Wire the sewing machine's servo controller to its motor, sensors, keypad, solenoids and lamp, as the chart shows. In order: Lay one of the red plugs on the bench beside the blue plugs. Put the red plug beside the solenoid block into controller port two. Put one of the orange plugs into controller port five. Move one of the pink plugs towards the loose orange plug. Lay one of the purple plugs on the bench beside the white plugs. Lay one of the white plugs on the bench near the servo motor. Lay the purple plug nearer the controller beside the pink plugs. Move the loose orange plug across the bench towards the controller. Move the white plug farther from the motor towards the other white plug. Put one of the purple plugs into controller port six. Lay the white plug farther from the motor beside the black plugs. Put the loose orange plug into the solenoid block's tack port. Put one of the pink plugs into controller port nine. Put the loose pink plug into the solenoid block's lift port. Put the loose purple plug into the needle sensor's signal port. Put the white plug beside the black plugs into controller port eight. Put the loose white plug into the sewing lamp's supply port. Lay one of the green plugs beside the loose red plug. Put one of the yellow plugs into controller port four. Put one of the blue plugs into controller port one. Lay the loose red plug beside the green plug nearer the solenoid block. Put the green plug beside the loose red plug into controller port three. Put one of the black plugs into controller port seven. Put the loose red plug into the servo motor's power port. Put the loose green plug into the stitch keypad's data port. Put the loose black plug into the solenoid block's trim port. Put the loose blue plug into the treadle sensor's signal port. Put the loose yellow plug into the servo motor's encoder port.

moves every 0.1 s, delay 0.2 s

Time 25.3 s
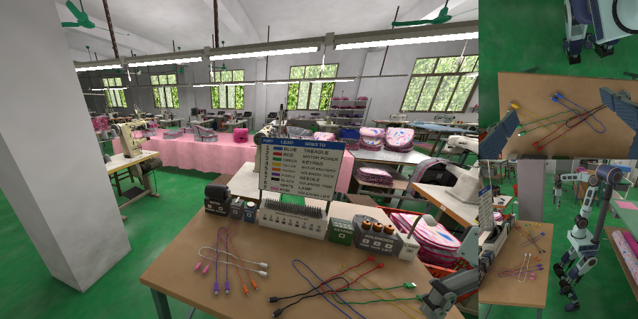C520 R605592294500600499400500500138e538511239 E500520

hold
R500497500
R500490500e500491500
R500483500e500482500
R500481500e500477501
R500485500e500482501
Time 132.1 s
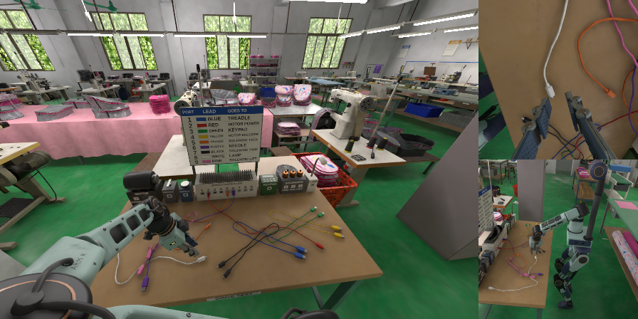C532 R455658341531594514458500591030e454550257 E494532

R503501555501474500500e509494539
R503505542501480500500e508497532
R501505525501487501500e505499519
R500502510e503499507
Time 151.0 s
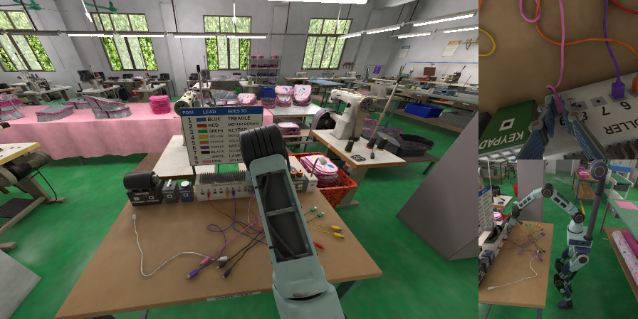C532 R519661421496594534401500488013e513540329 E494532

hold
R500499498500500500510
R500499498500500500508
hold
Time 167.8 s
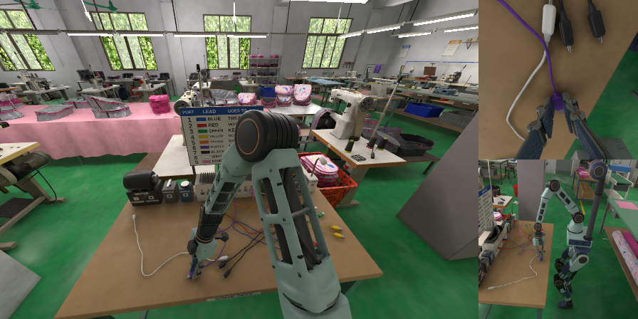C532 R458674325472594480559500419017e513531319 E494532

hold
hold
hold
R500486501500502500500
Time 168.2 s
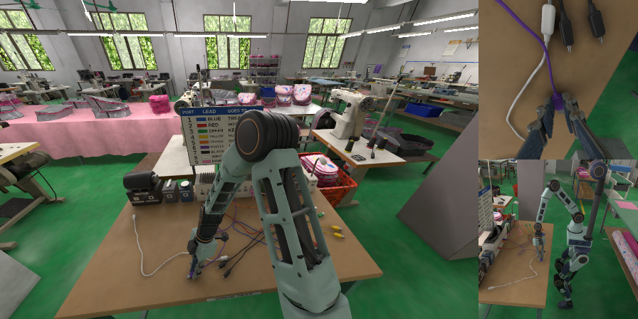C532 R458674325472594480559500419017e513531319 E494532

R499472502500506500500
R497463506500519500500
R494461512499531500500
R491463518499537500500
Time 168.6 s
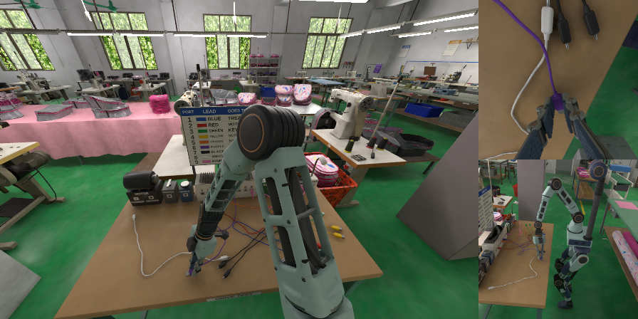C532 R458668325471594482555501417017e514526315 E494532

R488467522499539500500
R483477531500539499500
R478487540500539499500
R473495548500540499500
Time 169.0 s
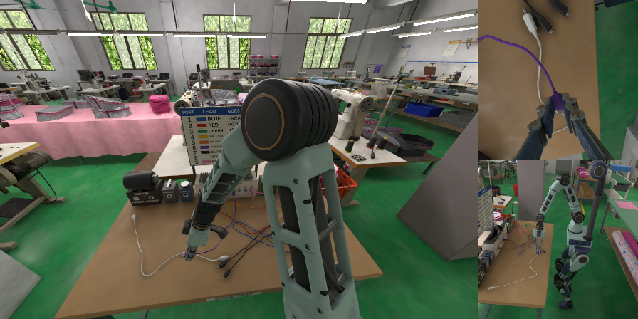C532 R453651334466594500498500400017e513515296 E494532

R470498553500541499500
R469500552501540499500
R470501552501540499500
R470501553501539500500e440535492
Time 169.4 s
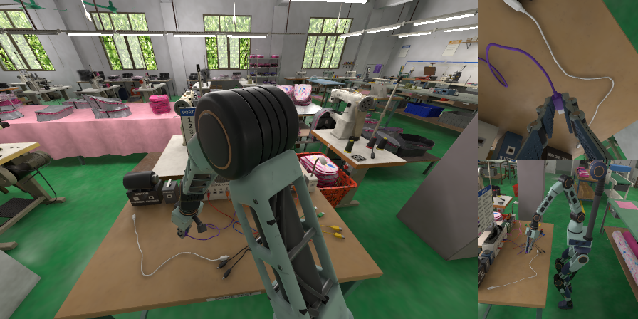C532 R441648355473595517442499418017e494521293 E494532

R471502554501538500500e443543497
R475506553501532500500e453548508
R480511552501526500500
R485516547501518500500
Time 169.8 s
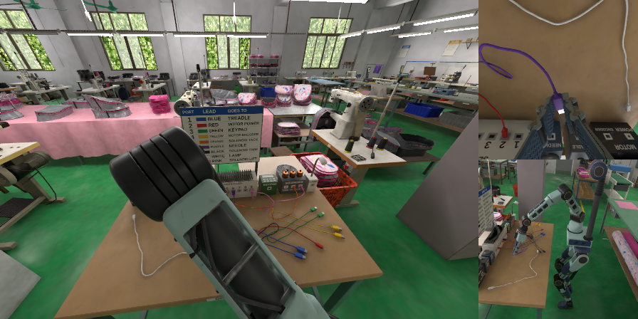C532 R430648375486595528410500457017e475533292 E494532

R490518539501512501500
R495519528501507501500
R499517519
R500511510
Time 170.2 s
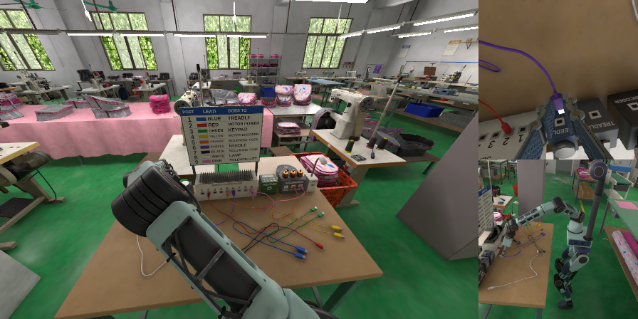C532 R423653394496595531401501486017e464553301 E494532

hold
R500501500
hold
hold
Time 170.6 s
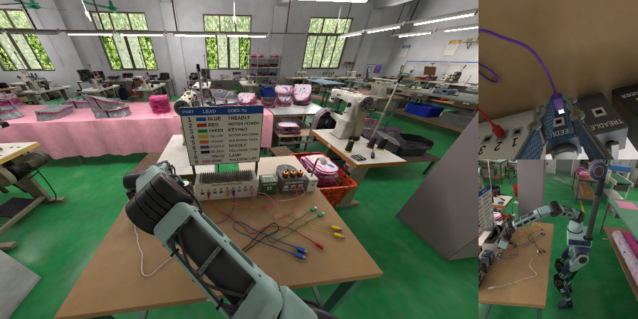C532 R422658400496595532401500488017e463559305 E494532

hold
R506501511
R510502522500501500500
R509504522
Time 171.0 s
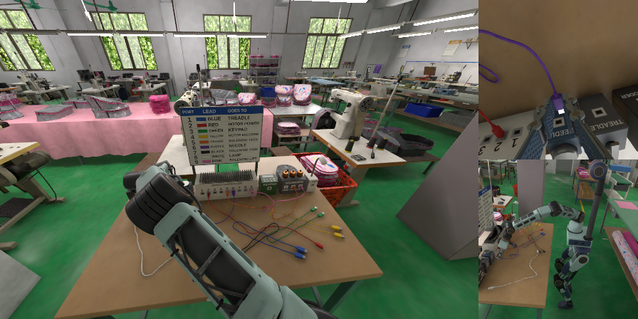C532 R422658400496595532401500488017e463560307 E494532

R502505514
R499504509
R499502508
R499501511
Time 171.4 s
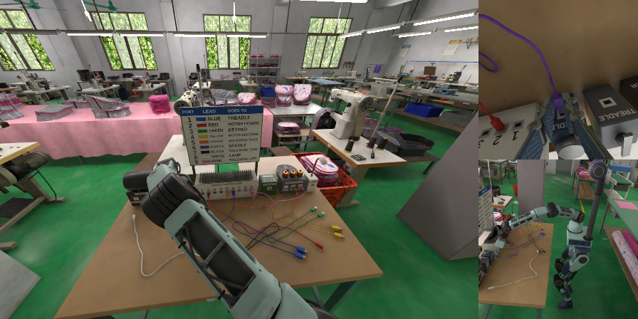C532 R425660408497595532401500489017e465565313 E494532

R498500514
R498500515
R498500514
R498500513
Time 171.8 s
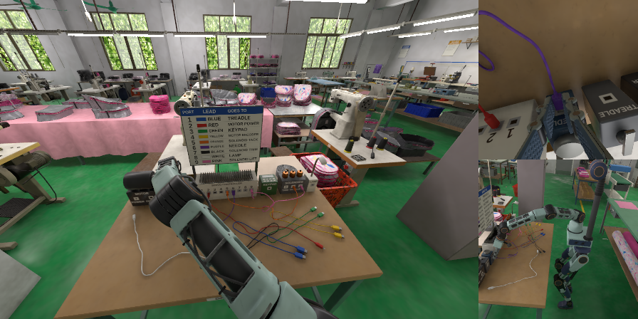C532 R424660411497595531401501489017e466569316 E494532

hold
hold
R499500504
R500499498
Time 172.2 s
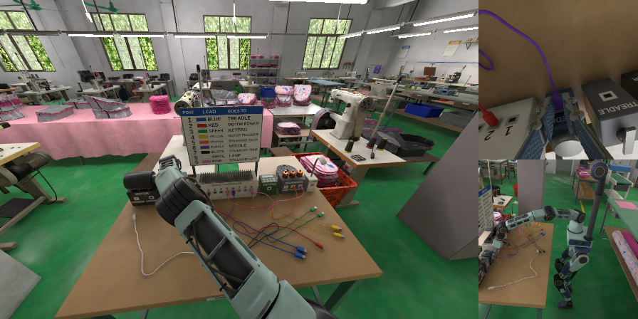C532 R424660413498595530401501489017e467572319 E494532

R500499497
hold
hold
R500499498499500500510
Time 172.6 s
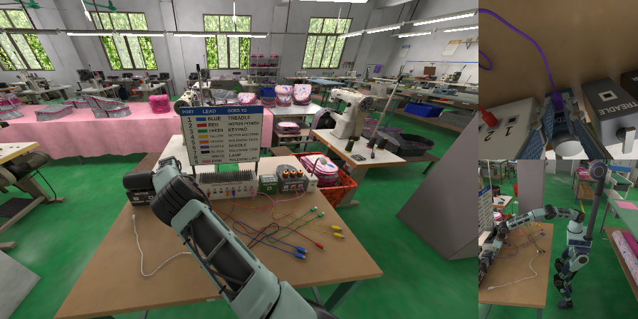C532 R424660412497595532401500489017e466568315 E494532

R500499498499500500509
R500499498500500500500
hold
R500498499
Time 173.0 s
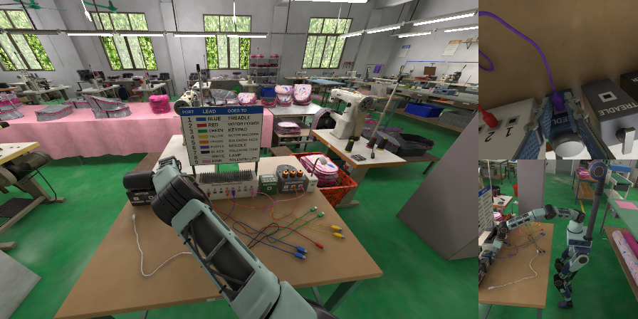C532 R424660411497595531401500489026e466568316 E494532

R501488494
R502477488500501500504
R505469480500503500500
R511469473500508500500
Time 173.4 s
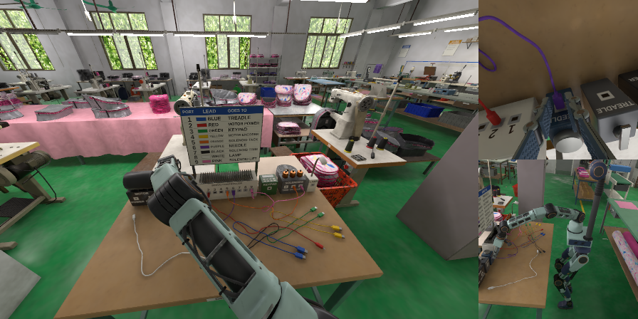C532 R424657410496595532401500489026e466566314 E494532

R523480463500517500500e492467461
R534493456500525499500e490473455
R539501453500530499500e490479456
R540503454500531499500e491485459
